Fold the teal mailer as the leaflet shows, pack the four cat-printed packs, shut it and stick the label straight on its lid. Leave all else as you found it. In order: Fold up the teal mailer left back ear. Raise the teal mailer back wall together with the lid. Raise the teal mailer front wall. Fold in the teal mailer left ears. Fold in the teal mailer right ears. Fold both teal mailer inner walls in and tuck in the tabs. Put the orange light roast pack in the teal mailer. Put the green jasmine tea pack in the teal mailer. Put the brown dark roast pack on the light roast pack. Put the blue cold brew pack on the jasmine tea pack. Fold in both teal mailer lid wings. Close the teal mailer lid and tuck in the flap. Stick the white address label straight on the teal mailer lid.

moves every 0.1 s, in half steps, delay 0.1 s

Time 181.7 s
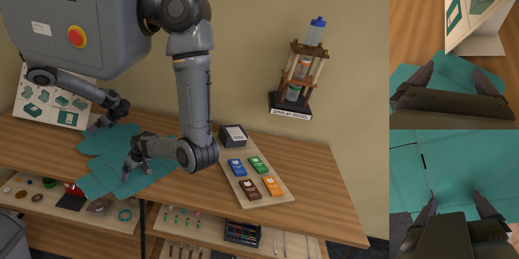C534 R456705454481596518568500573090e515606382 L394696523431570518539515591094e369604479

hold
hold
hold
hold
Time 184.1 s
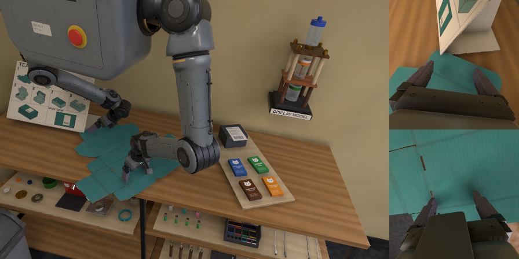C534 R457705453482597518568499573090e515606382 L395697523431570518540515591094e370604480

hold
hold
hold
R500502500
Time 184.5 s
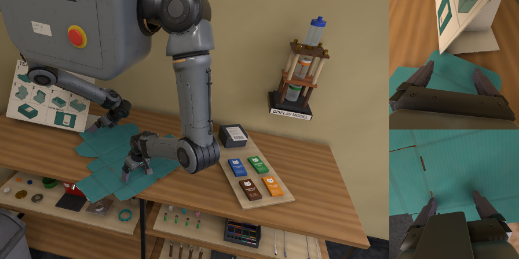C534 R457705453482597518568499573090e515606382 L395697523431570519540515591094e370604480

hold
hold
hold
hold
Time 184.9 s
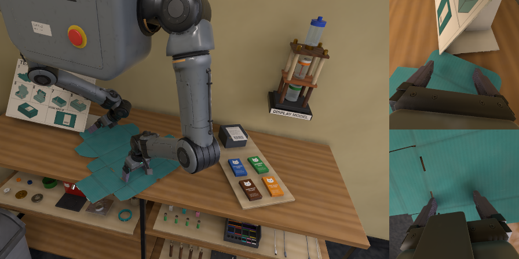C534 R457705453482597518568499573090e515606382 L395697523431570519540515591094e370604480

hold
hold
L500500500
hold
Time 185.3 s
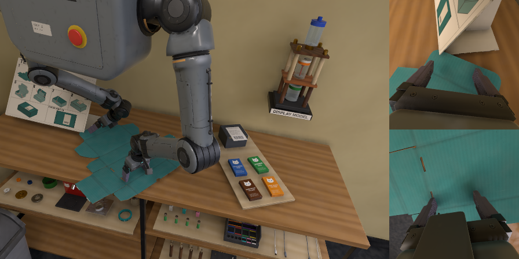C534 R457705453482597518568499573090e515606382 L395697523431570519540515590094e370604480

hold
hold
hold
hold
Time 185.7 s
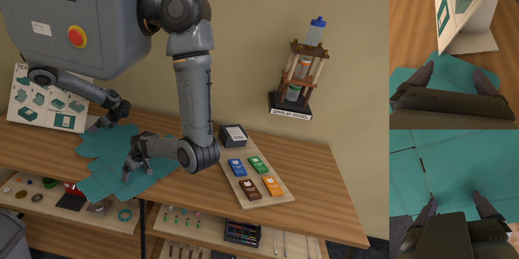C534 R457705453482597518568499573090e515606382 L395697523431570518540515590094e370604480

hold
hold
hold
hold
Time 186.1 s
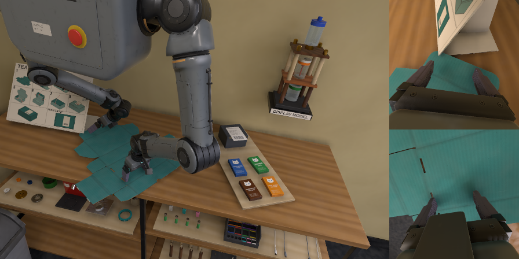C534 R457705453482597518568499573090e515606382 L395697523431570518540515590094e370604480

hold
hold
hold
hold
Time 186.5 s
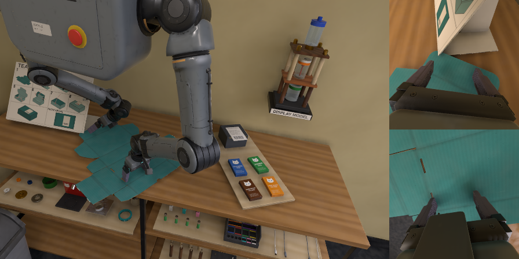C534 R457705453482597518568499573090e515606382 L395697523431570518540515591094e370604480

hold
hold
hold
hold
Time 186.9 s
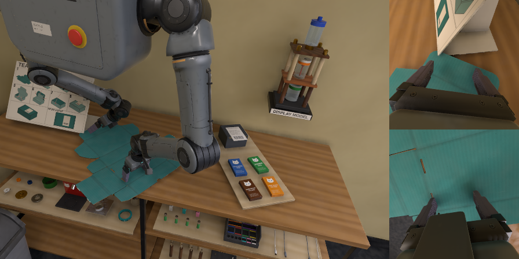C534 R457705453482597518568499573090e515606382 L395696523431570519540515591094e370604480

hold
hold
hold
hold
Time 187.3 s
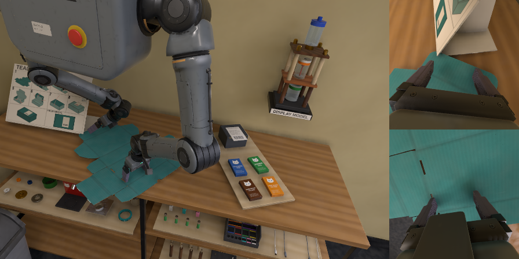C534 R457705453482597518568499573090e515606382 L395697523431570518540515590094e370604480

hold
hold
hold
hold
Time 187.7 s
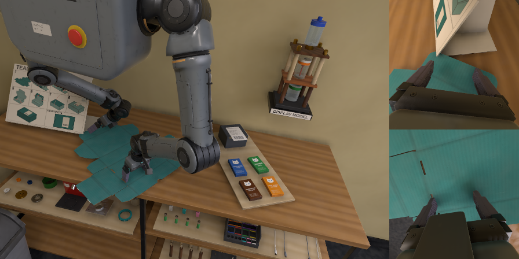C534 R457705453482597518568499573090e515606382 L395697523431570518540515590094e370604480

hold
hold
hold
hold
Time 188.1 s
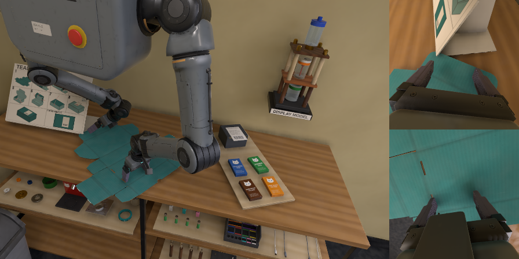C534 R457705453482597518568499573090e515606382 L395697523431570518540515591094e370604480

hold
hold
hold
hold
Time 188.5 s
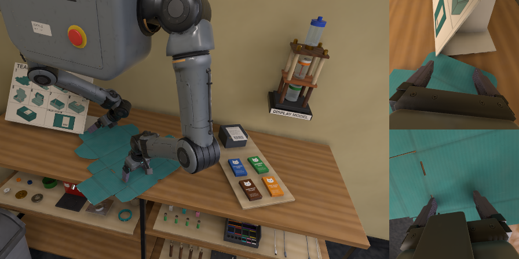C534 R457705453482597518568499573090e515606382 L395697523431570518540515591094e370604480

hold
hold
hold
hold
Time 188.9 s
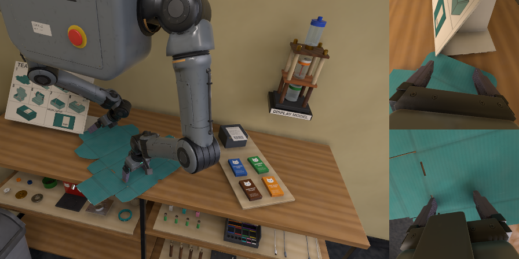C534 R457705453482597518568499573090e515606382 L395696523431570519540515591094e370604480

hold
hold
hold
hold
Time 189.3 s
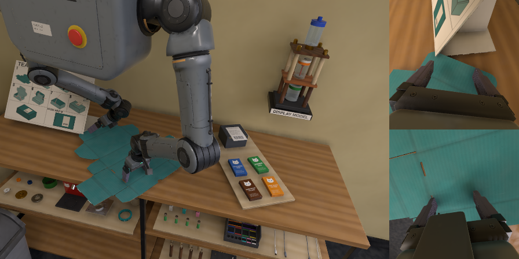C534 R457705453482597518568499573090e515606382 L395696523431570519540515591094e370604480

hold
hold
hold
hold
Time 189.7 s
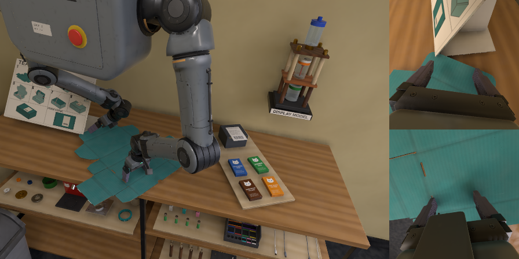C534 R457705453482597518568499573090e515606382 L395696523431570519540515590094e370604480

hold
hold
hold
hold
